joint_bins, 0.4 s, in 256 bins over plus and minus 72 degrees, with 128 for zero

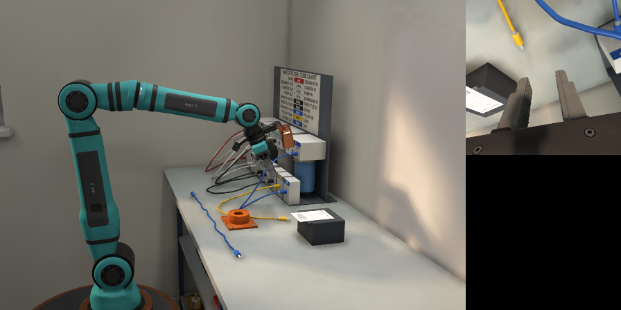R joints 9 -12 113 -6 54 17, 612 -107 163, 39 -15 -91, 39 92 1, 29. Camera -33 -1621 623, 30 92 -24, 95 -31 0

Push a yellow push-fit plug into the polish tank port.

134 132 135 131 120 122 68
